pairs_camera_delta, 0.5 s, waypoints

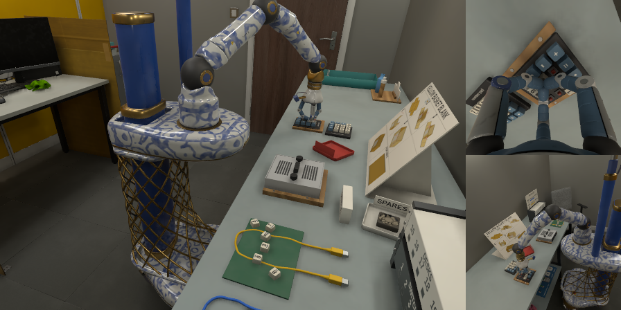R 344 -156 1333, -2 88 48, 6 -48 88, 1, tips 0 -9 133, 8 4 133, -6 3 133. Base. Camera 521, 2 -88 -48

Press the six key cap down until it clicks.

position x=-1 y=+10 z=+5 rotation rx=+0.2 ry=-0.1 rz=+0.3 grip=+19 thumb thumb_x=+0 thumb_y=+21 thumb_z=-18 index index_x=-26 index_y=-15 index_z=-28 middle middle_x=+26 middle_y=-15 middle_z=-29 | base forward=+0 left=+0 turn_left=+0.0
